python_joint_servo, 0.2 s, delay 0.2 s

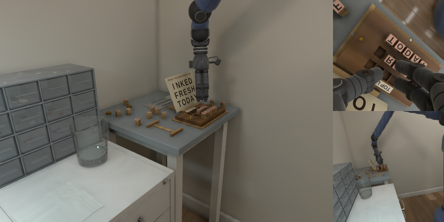R joints 37 128 -107 91 -31 38 -2, -65 -974 87, 2 17 -98, 43 89 17, 17, tips 0 -20 176, 15 19 179, -15 19 178. Torso joints 677. Base. Camera 445 -89 409, -34 -87 -36, -93 37 -1
arm.servo_j([0.651, 2.237, -1.861, 1.585, -0.539, 0.662, -0.027])
arm.gripper.move(0.017)
arm.move_thumb(0.000, -0.020, 0.176)
arm.move_index(0.015, 0.019, 0.179)
arm.move_middle(-0.015, 0.019, 0.178)
torso.move(0.677)
base.move(0.000, 0.000, 0.000)

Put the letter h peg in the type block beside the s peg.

arm.servo_j([0.804, 2.280, -1.880, 1.572, -0.677, 0.516, 0.511])
arm.move_thumb(0.000, -0.021, 0.176)
arm.move_index(0.015, 0.020, 0.179)
arm.move_middle(-0.015, 0.018, 0.177)
